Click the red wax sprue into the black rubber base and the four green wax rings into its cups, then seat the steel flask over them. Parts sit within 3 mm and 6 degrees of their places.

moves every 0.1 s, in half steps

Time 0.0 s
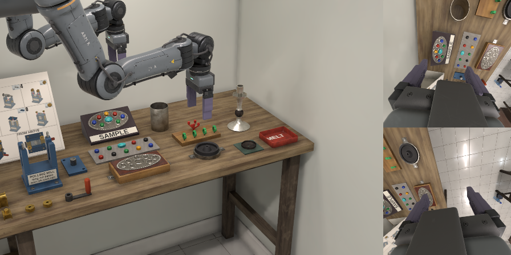C528 R507686635500600500545500411094e444630570 L432683728500600500545500411094e370637661

hold
B500500498
B499501491
B498503482
B497505473
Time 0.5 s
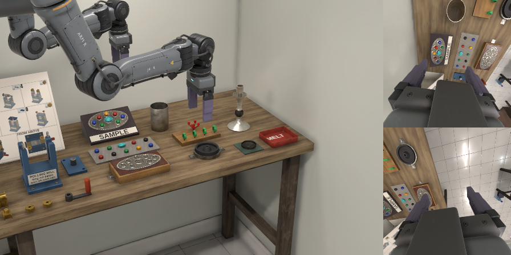C528 R507686631500600500541500409094e443630569 L436683726500600500541500409094e372637662

B496506465
B495507457
B494509450
B494510443
B494511437
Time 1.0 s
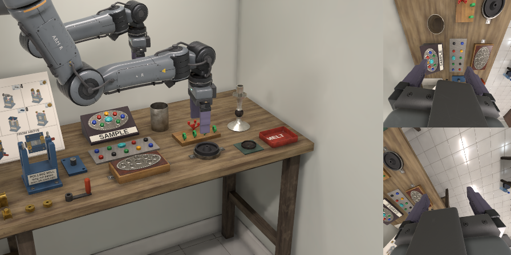C528 R507686611500600500524500403094e432630562 L454683718500600500524500403094e379637666

B493512433
B492512428
B492513425
B492514422
B492514420
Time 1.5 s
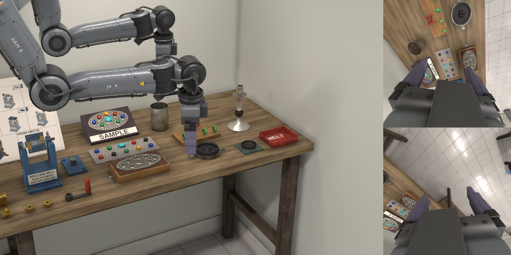C528 R499686580500600500495500400094e414630555 L479683698500600500495500400094e392637670

B492514419
B492513420
B492513422
B492513425
B492513428
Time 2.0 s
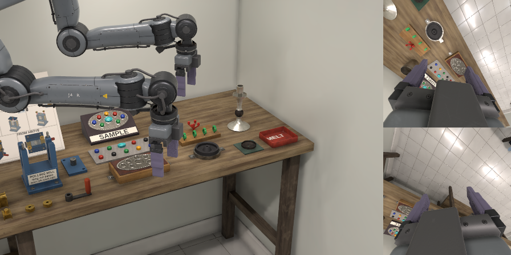C528 R482686552500600500465500406094e393630553 L498683670500600500465500406094e406637670

B493512432
B494511437
B494510443
B495508450
B495507457
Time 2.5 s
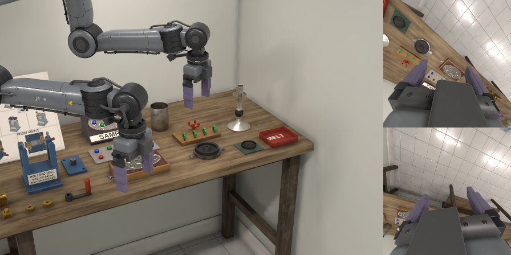C528 R464686535500600500445500416094e377630556 L506683647500600500446500416094e417637667

B496506465
B497505473
B498503482
B499501490
hold
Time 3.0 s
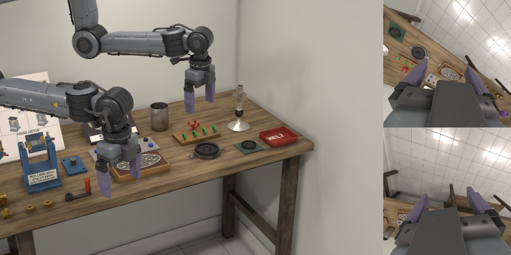C528 R457686530500600500439500421094e371630559 L507683638500600500439500421094e421637665

hold
hold
hold
hold
R500504500 L500504500
R500514500e500514500 L500514500e500514500
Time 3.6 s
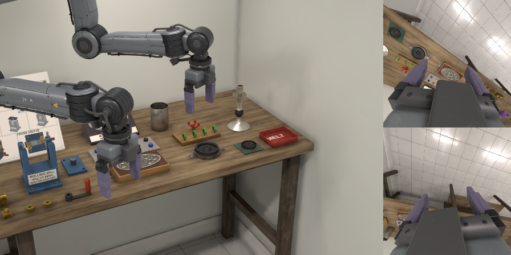C528 R458687530500600500439500421094e371630559 L508684639500600500439500421094e421637665

R500528500e500530500 L500528500e500530500
R500540500e500540500 L498540500e500540500
R500550500e500542500 L500550500e500542500
R500550500e500542500 L500550500e500542500
R500544500e500540500 L500546500e500540500
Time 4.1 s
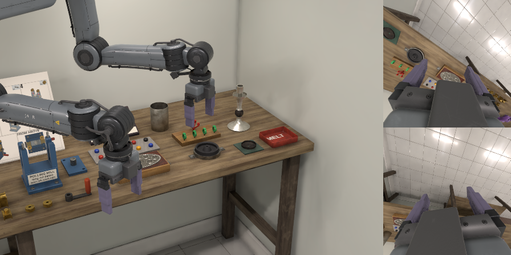C528 R457699530500600500439500421094e371641558 L508696639500600500439500421094e421647665

R500540500e500540500 L500540500e500540500
R500538500e500540500 L500538500e500540500
R500540502e500540500 L500538500e500540500
R500538500e500540500 L500540500e500540500
R500538500e500540500 L500538500e500540500
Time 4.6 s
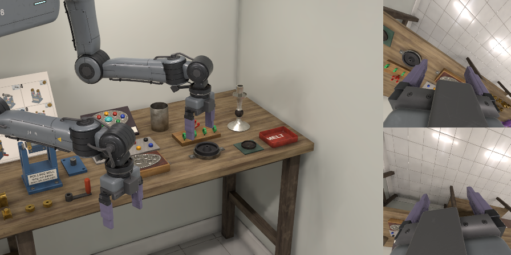C528 R458710530500600500439500421094e371652558 L508707638500600500439500421094e421658665

R500538500e500540500 L500536500e500540500
R500530500e500540500 L500530500e500540500
R500516500e500530500 L500518500e502530500
hold
hold
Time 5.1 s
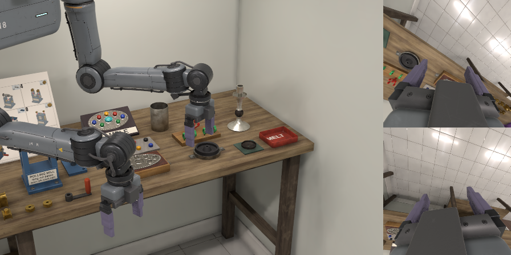C528 R458715530500600500439500421094e371660558 L508712639500600500439500421094e421666665

hold
hold
hold
L500504516500494500500
L498508536500486500500
L495514562500478500500
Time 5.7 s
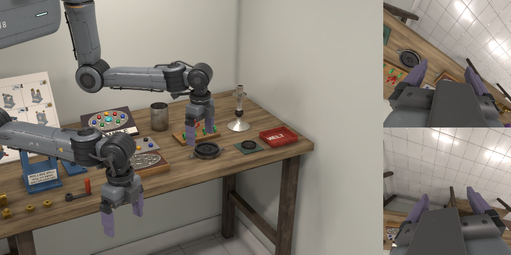C528 R458715530500600500439500421094e371660559 L508713642500600500443500418094e420666665

L495520582500470500500
L496520594500464500500
L495520598500462500500
L495518600500464500500
L495516598502464500500
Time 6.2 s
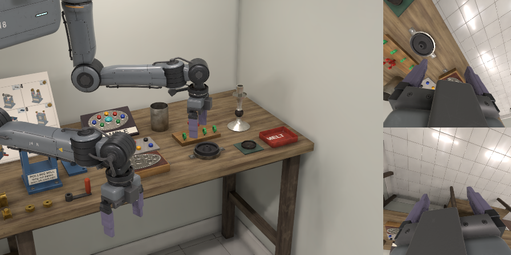C528 R458715530500600500439500421094e371660559 L506718668500600499473499404094e416666667

L497514598502462500500
L497512600500462500460
L495510600500464500460
L495508598502464500460
L497506598502464500500
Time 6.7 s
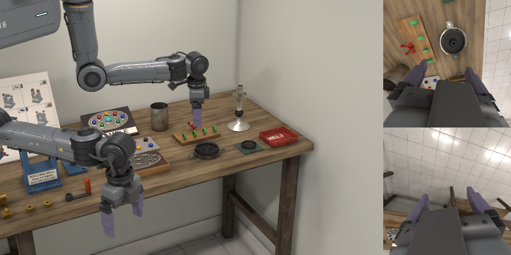C528 R457716530500600500439500421094e371660559 L505722695500600500508500400089e419666669

L497504598502464498461
L495502598502464500500
L494502594500464500500
L497500580500470500500
L497500560502476500500
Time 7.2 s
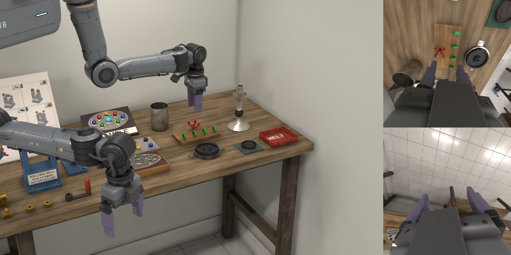C528 R458716531500600500439500421094e371660559 L504722721500600499540500409050e427665674

L498500538502484500500
L500500520
L499500506500498500500
hold
L500500500
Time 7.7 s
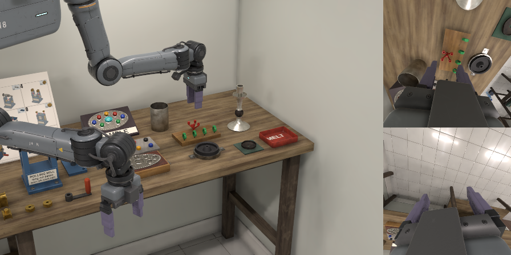C528 R458716530500600500439500421094e371660559 L503722726500600500547500412050e429665676

hold
hold
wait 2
L498512500
L496528498500502500500
L494546495
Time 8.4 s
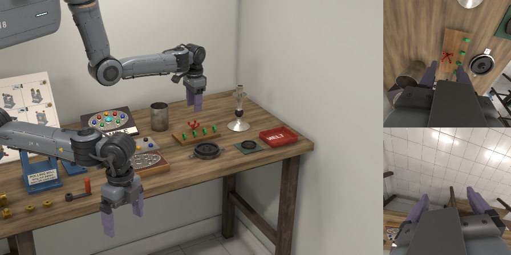C528 R458716530500600500439500421094e371660559 L503726726500600500547500412050e429665676

L496556498500502500500
L498560500
L500558500
L500552498
L500546500
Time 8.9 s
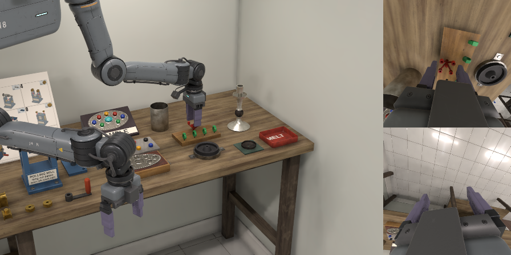C528 R458716530500600500439500421094e371660558 L503742726500600500546500411050e432664674

L500532502
L500516502
hold
hold
L500500498500500500497
L500500498500500500497
